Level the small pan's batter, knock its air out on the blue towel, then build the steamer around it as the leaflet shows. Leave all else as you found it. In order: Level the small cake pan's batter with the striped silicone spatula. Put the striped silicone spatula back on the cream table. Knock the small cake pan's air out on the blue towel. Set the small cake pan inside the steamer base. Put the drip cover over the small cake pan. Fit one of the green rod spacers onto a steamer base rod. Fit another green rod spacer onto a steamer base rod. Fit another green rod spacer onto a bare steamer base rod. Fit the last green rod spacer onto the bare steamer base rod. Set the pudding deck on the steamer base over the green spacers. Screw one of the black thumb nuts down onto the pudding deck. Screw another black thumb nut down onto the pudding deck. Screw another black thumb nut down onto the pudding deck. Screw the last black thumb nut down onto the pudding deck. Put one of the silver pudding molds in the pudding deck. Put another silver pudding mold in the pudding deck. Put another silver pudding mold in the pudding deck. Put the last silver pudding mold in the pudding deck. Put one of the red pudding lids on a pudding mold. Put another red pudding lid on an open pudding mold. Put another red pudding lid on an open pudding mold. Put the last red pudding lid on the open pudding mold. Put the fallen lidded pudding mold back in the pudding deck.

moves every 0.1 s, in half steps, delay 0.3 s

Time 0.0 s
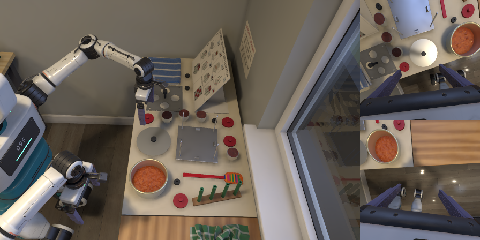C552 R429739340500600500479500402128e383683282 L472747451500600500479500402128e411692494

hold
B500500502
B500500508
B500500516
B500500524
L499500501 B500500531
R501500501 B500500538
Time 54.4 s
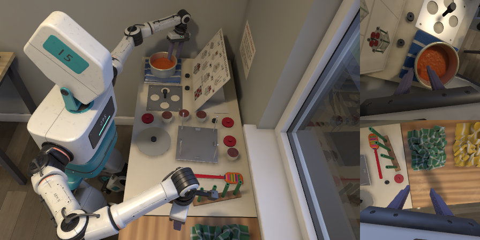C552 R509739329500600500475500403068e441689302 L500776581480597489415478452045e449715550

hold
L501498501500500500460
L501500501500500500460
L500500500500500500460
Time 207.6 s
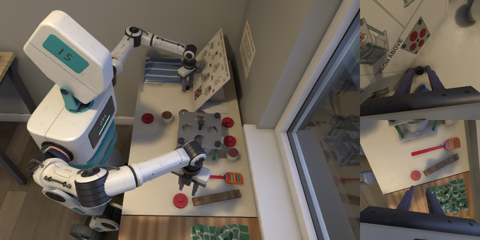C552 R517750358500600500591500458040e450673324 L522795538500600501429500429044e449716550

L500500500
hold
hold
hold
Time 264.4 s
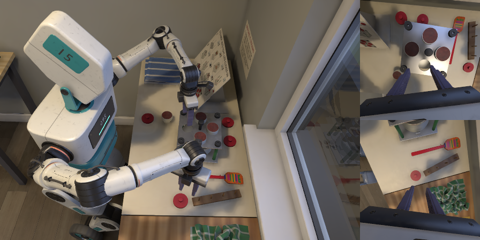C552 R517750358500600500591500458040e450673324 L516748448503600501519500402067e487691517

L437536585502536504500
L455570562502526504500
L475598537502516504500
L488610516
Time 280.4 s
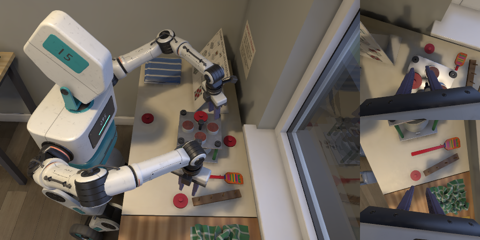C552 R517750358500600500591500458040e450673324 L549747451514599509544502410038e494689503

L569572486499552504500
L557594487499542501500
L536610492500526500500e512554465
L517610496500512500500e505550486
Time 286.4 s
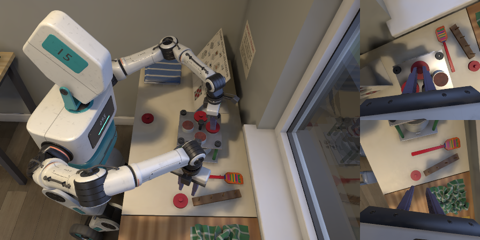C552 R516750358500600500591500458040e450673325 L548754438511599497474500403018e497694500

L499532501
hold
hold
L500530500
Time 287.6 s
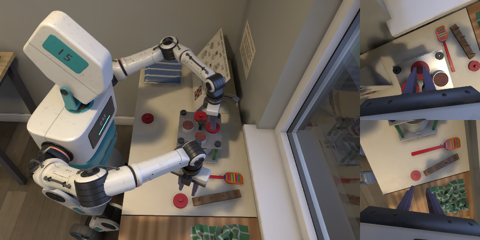C552 R516750358500600500591500458040e450673324 L548754438511599497475500403018e497695500

hold
L500496500
L499474499
L493450502500504500508e492474500
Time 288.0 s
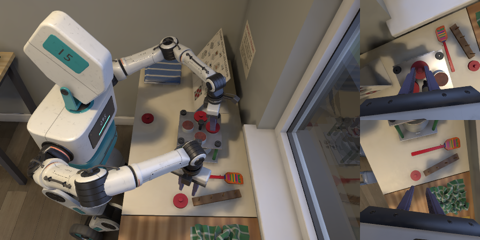C552 R517750358500600500591500458040e450673324 L548754438510599497475500403030e497694500

L468442517494520497500
L440450534490536493500
L420478547485546492500
L408506549484552491500
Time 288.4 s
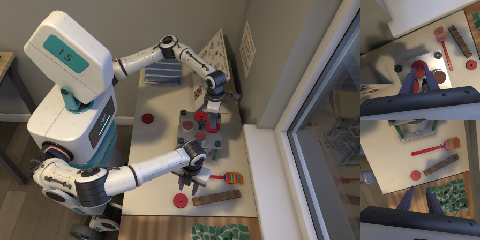C552 R517750358500600500591500458040e450673324 L547748438510599497473500404030e496692500

L404520550481554491500
L402522549483554492500e416548605
L402522549483556492500
L401522551483556492500
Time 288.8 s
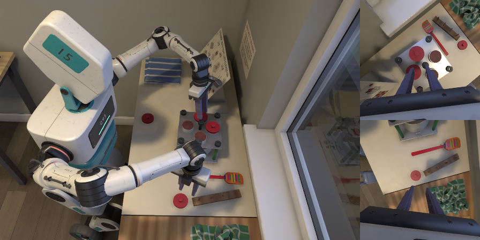C552 R517750358500600500591500458040e450673324 L532743447514598483444494417038e485695521

L399520552483556492500
L399520552484556491500
L399522552484554491500
L398522551484554494500
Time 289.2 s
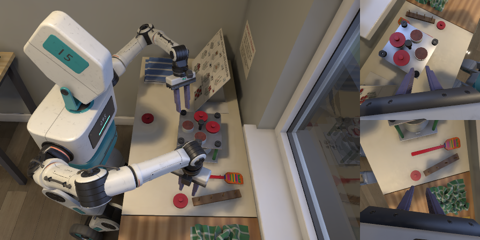C552 R517750358500600500591500458040e450673324 L513747456511594467418490444038e465707542

L398528554484556494500e385550517
L402538552484556491500e383556508
L415564544485546492500e395550494
L431588535490536496500e410532489
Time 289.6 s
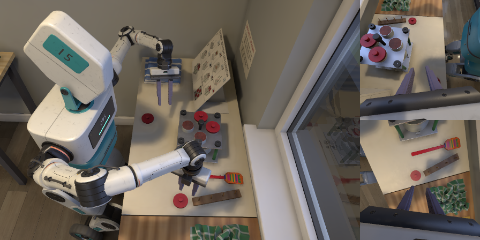C552 R517750358500600500591500458040e450673324 L491751467502588453402493482038e440718552

L459604522496522499500e436514491
L484608509499510499500e466504493
L496588504e484502497
L500562503
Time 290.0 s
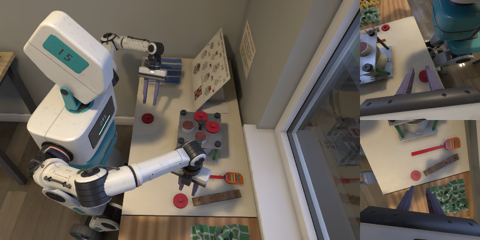C552 R516750358500600500591500458040e450673324 L470765478488582444402500521038e416728552

L499532501
L500510500
hold
hold
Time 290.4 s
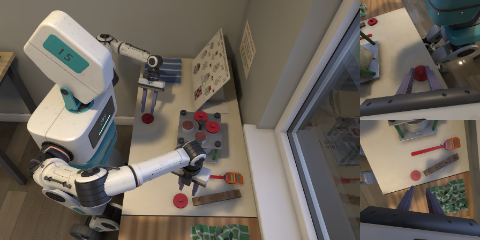C552 R517750358500600500591500458040e450673324 L468784479485581444403500526038e411729551

hold
hold
L501512501
L501524501
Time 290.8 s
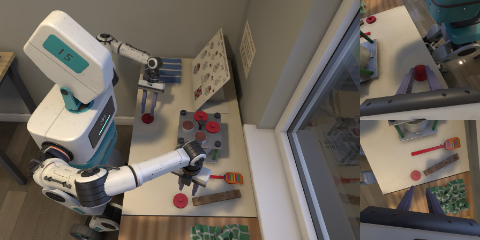C552 R517750358500600500591500458040e450673324 L468785479485582444403500526038e411729551

L500528500
L500526500
hold
L501504501
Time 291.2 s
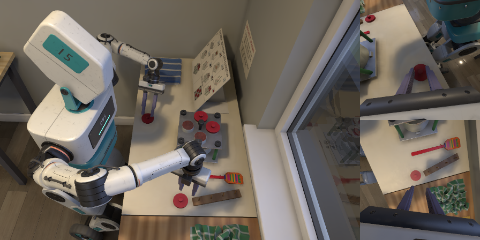C552 R517750358500600500591500458040e450673324 L468787479485582445403500526038e411728551

L500500500
L500500500501500501462
hold
L500500500500500500500
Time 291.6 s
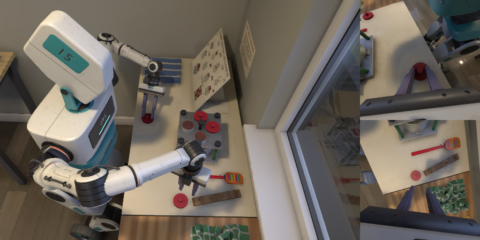C552 R517750358500600500591500458040e450673324 L468791479485582444403500526038e412728551

hold
hold
hold
hold
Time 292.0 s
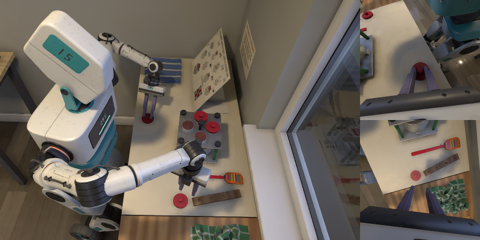C552 R517750358500600500591500458040e450673324 L468791479485582445403500526019e412728551

hold
R496526507510502495497 L501474499
R492556515519504490497 L504442496500498500500e499508499
R488586519529506486500 L513414482500492500500e510508501
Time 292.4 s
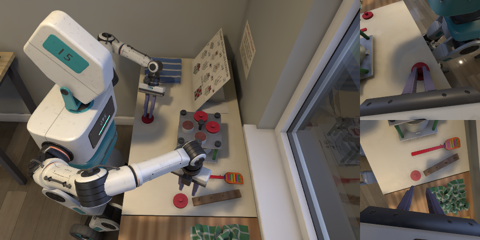C552 R517750358500600500591500458040e450673324 L468791479485582445403500526018e412728551

R486604525536508481500 L525402469500484500500e531500504
R484606526537508480500 L545408447499474501500e560490508
R487596523533508481500 L561420429499466501500
R492576517521506489500 L572434417497460500500
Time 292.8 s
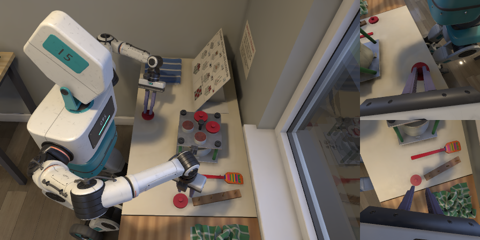C552 R516758360505599509590500456037e447677316 L469782478486582445403500524018e412729551

R496556507510502495500 L576442412499456499500
R499530501504500498500 L577446411499454499500
L579446412499454499500
R500500500 L576448415496456499500
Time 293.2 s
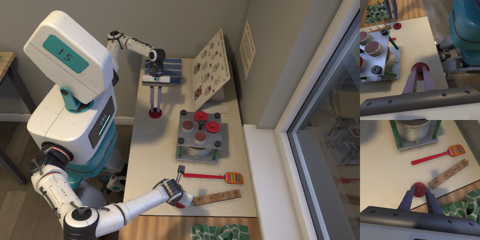C552 R512781366519592533587500450037e443689304 L482762464500583444400500499018e429724553

L571450421497458497500
R500500500 L556460438499466499500e581446455
L539472457499476499500
L520486481
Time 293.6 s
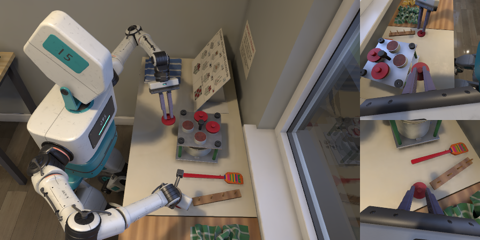C552 R512785366520591535587500450037e443691303 L498751445519583447406500466018e455712548

L507496495
hold
hold
R500512500 L523506510
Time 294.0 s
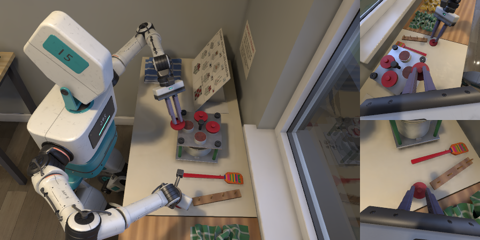C552 R512785366520591535587500450037e443691303 L507744435529582451413500450018e468703540

R501526501 L546510517
R501530501 L556514521
R501526501500500500463 L551518519
R499514501 L530522511
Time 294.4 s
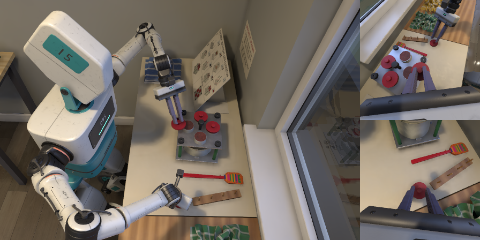C552 R512785366520591535587500450037e443692303 L508744436529582450413500450018e468704540

L512524505
R500500500 L501520501
L499514499
L500508500
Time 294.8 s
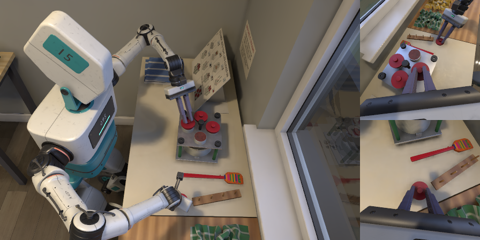C552 R512791366520591535587500450037e445694304 L519748440528582450413500450018e468706540

hold
hold
hold
L500508500
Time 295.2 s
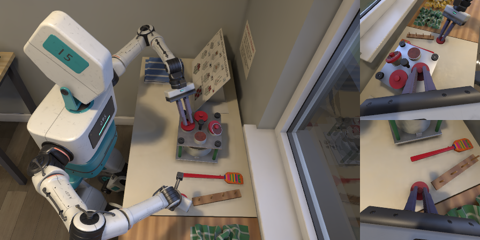C552 R512791366520591535587500450018e445694304 L519752440528582450413499451018e468707541

L500516500
L499524501
L499530501
L499532501
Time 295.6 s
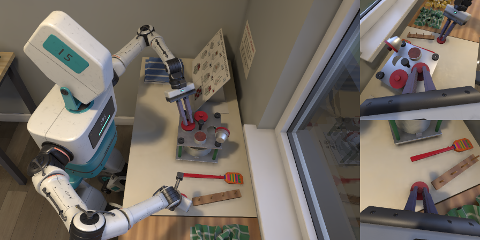C552 R512791366520591535587500450018e445694304 L520752440529582450413500450018e468707541

hold
hold
hold
L499514501
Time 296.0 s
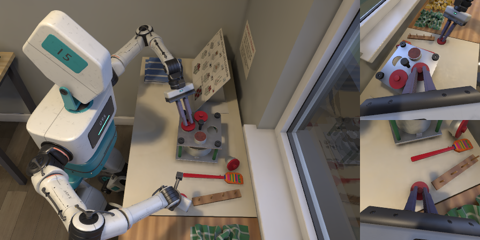C552 R512791366520591535587500450018e445694304 L520753440531580449413501450018e466708542

L499500501506500505512
L500498500
hold
L500498500
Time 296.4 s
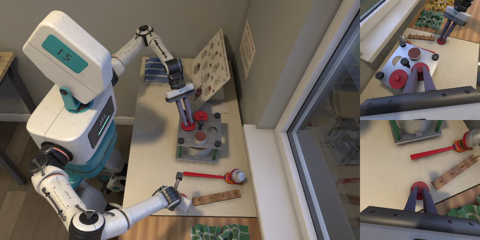C552 R512791366520591535587500450018e445694304 L519753440530580449413501450018e466708541

hold
hold
R500496500 L500496500
R502472504 L500476503
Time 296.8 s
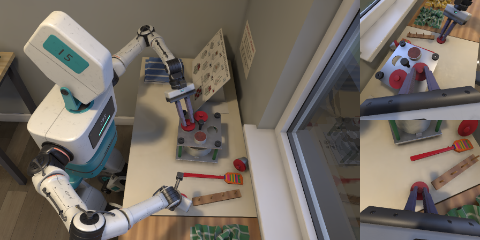C552 R512791366520591535587500450018e445694304 L519752440529582451413500450030e468707540

R508446512 L503460511503498503500
R525430538 L517470547513496509500
R542426567 L529492585523496516500e500484497
R550424585 L537506606529496518500
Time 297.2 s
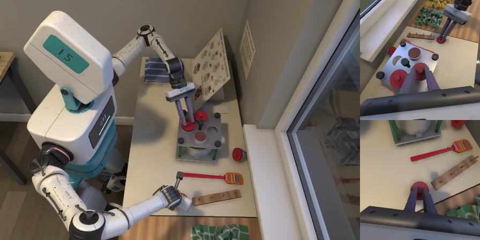C552 R513789367520591535587500450018e445693304 L520750440529582451413500450030e468707540

R553424588 L537510611534496519500
R553426588 L536512613534494519500
R553428588 L536512613534494519500
R553426588 L536512610534494519500e524484479
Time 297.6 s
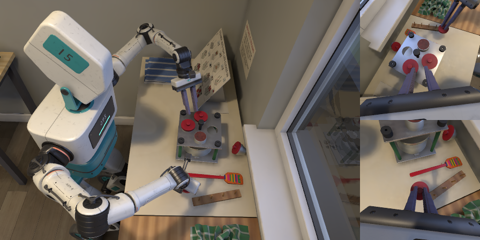C552 R519775377520592535587500450018e450686313 L524747453523589461415499448030e468704540

R553426585 L534510600529496518500e522482479
R551430581 L527506578523496513500
R546438574 L517506556517496508500
R536464559 L510502528510498504500
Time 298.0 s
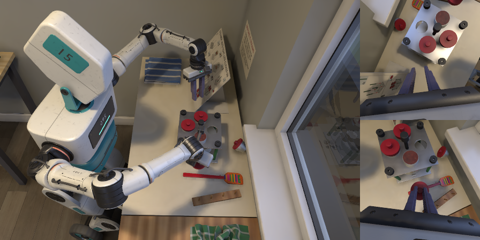C552 R531757399519592535587500451018e459682330 L532749480507599487417499444030e472702536

R525492538 L503502508
R514502518
hold
L500500500
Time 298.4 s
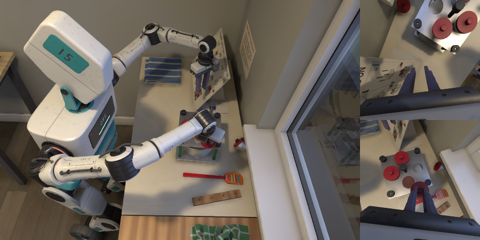C552 R540744415519592535587500451018e465683349 L536750493500600499418499442030e475700534

hold
hold
R500500500
R491502510
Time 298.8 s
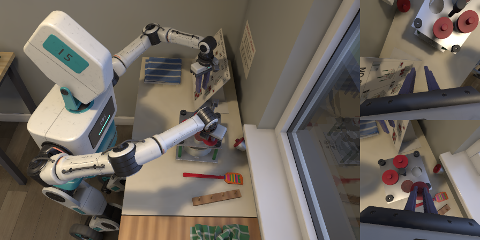C552 R542745417520591535587500450018e466684352 L536750493500600500418500442030e475700533

R473506524
R461512535
R458516538
R466520529
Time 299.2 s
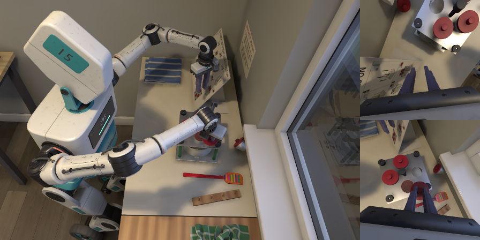C552 R541745418520591535587500450018e466684352 L536750493500600500418500442030e475700533

R484522515
R496522504
R500520500 L500500500
R500512500
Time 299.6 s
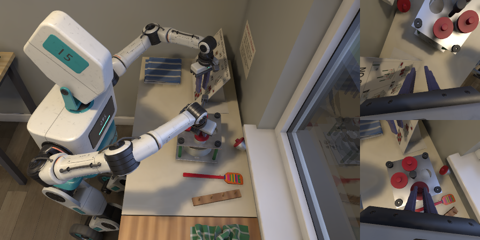C552 R533748425520592535587500450018e464680351 L536750493500600500418500442030e475700533

hold
hold
hold
R500508500
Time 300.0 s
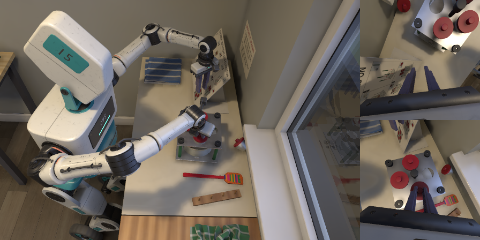C552 R533752425520591535587500450018e464681351 L536750493500600500418500442030e475700533

R500518500
R500522500
R499530499
R499532499499500501500
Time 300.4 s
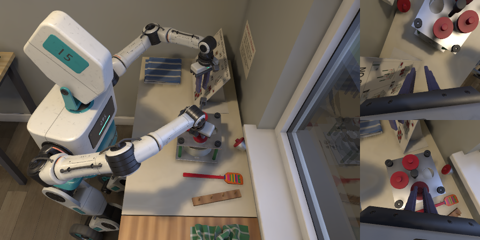C552 R533752425520591535587500450018e465682351 L536750493500600500418500442030e475700533

hold
hold
R500514497
R500500497496500504512
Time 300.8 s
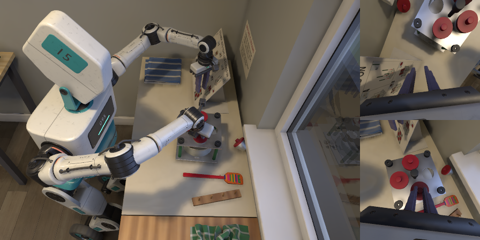C552 R533753425522590537587500450018e464682350 L536749493500600500418500442030e475700533

R500498497
hold
hold
R500498500
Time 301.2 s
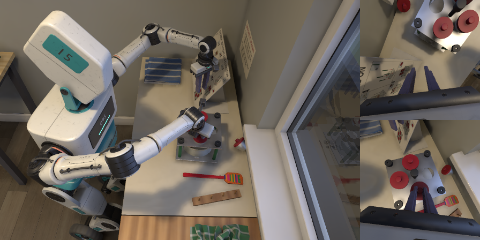C552 R533753425520591536587500450018e464682350 L536750493500600500418500442030e475700534

hold
R500496500
R500476497
R495458488497500500500
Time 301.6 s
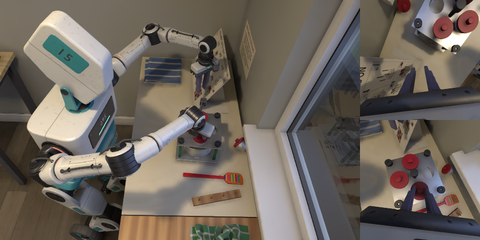C552 R533753425520591535587500450030e465682351 L536750493500600500418500442030e475700533

R486468450492500503500
R477490412488500508500
R474502388484500509500
R470508384481500512500
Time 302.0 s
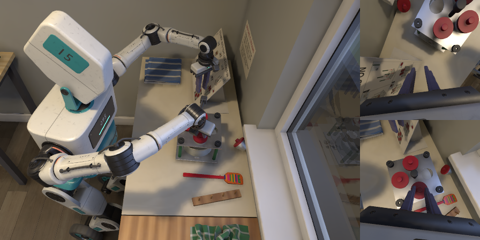C552 R532748424520592535587500450030e463679350 L536750493500600500418500442030e475700533

R470508384481500512500
R470508384481500512540
R470508384482500511540
R470508384482500511540
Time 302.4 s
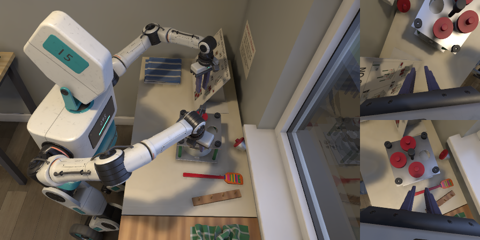C552 R527747402514596524587500450030e459676340 L536750493500600500418500442030e475700533

R470506390482500511540
R473506398482500511540e479490476
R480504420485500508540
R486502447490500505540
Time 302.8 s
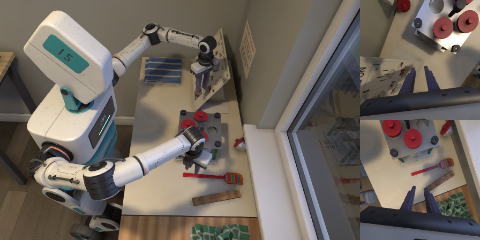C552 R522749380508599513587500450030e453674329 L536750493500600500418500442030e475700533

R493502472495500503500
hold
hold
hold
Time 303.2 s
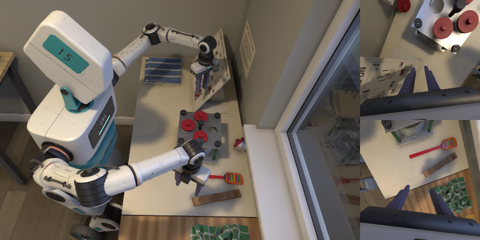C552 R516750359501600501587500450080e450673324 L536750493500600500418500442030e475700533

hold
hold
L515486481494494500500
L530470460486486501500
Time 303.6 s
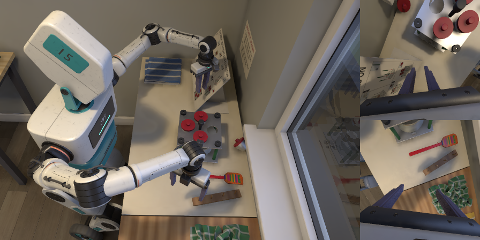C552 R516750358500600500587500450110e450673324 L536750493500600500418500442030e475700533

L544458442482480500500
L550454432479476500500
L553460426474474499500
L556470426474474496500e529486462
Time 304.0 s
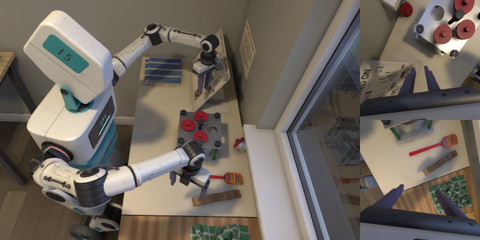C552 R516750358500600500587500450110e450673324 L539747489500600495421497438030e478698531

L557482428476474494500e521488468
L558488426476474494500
L560490427476474494500
L559490429474474493500
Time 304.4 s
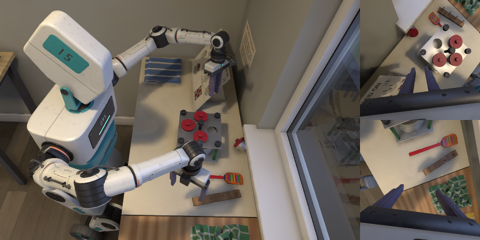C552 R516750358500600500587500450110e450673324 L551738473503597478434485426030e485695522

L557494430474474493500
L556500432477474493500
L544524448484482494500
L531548469490488496500
